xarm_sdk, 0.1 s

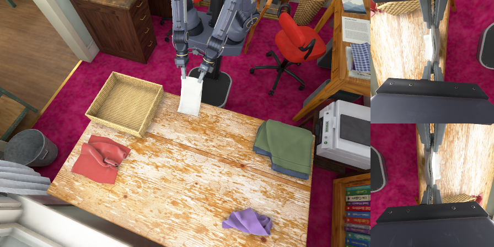R 478 -50 959, 43 20 -88, 89 8 45, 5. L 477 49 960, 43 -20 -88, -89 8 -45, 6. Base. Camera 1133 221 1837, -38 -17 -91, -33 94 -4
right.set_servo_cartesian([477.6, -50.4, 958.9, 153.1, -8.0, 99.4])
right.set_gripper_position(36)
left.set_servo_cartesian([477.2, 49.2, 959.6, -152.9, -8.1, -99.2])
left.set_gripper_position(49)
base.move(0.0, 0.0, 0.0)

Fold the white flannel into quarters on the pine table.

right.set_servo_cartesian([475.7, -50.6, 985.1, 159.2, -8.9, 98.0])
right.set_gripper_position(9)
left.set_servo_cartesian([475.3, 48.7, 985.8, -159.1, -8.6, -98.3])
left.set_gripper_position(56)
base.move(-0.1, 0.0, 0.0)
